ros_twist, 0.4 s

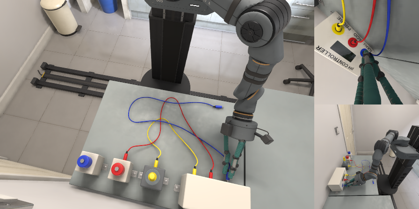R 672 351 55, 84 4 -55, -55 -2 -84, 15. Base. Camera 769 105 722, -41 -9 -91, -22 97 0

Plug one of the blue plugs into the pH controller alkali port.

twist: {linear: {x: 0.038, y: -0.004, z: 0.003}, angular: {x: 0.00, y: 0.00, z: 0.00}}
gripper: {position: 0.000}
cmd_vel: {linear: {x: 0.000, y: 0.000}, angular: {z: 0.000}}
